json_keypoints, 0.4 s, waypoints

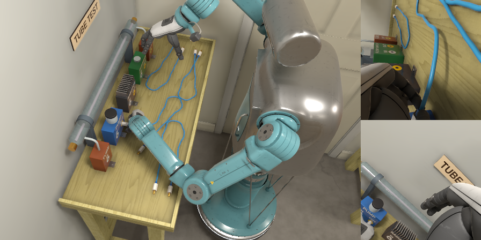R 443 32 417, 0 0 -100, 100 0 0, 96, tips 15 -12 123, 21 106 124, 4 106 125. L 576 81 31, 58 0 -82, 1 100 0, 0, tips 18 -37 105, 19 -54 108, 6 -44 63. Base. Camera 267 761 1108, 8 -57 -81, -98 -21 5
{"right": {"points": [443.5, 32.3, 536.6, 385.4, 32.3, 416.6, 501.4, 32.3, 416.6], "thumb": [15.0, -12.0, 123.1], "index": [21.2, 105.6, 124.3], "middle": [4.0, 106.3, 125.3]}, "left": {"points": [506.8, 81.3, 128.6, 576.2, 90.7, 30.6, 576.0, 70.7, 30.6], "thumb": [18.4, -36.9, 105.3], "index": [18.8, -54.2, 107.6], "middle": [6.5, -44.5, 63.0]}, "base": [0.0, 0.0, 0.000]}

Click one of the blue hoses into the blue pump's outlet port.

{"right": {"points": [443.4, 32.4, 536.6, 385.4, 32.4, 416.6, 501.4, 32.4, 416.6]}, "left": {"points": [506.3, 81.7, 128.3, 575.9, 91.4, 30.5, 575.8, 71.4, 30.5], "thumb": [18.4, -41.9, 103.4], "index": [19.8, -46.2, 104.7], "middle": [6.5, -44.6, 62.9]}, "base": [-0.6, -0.4, 0.000]}
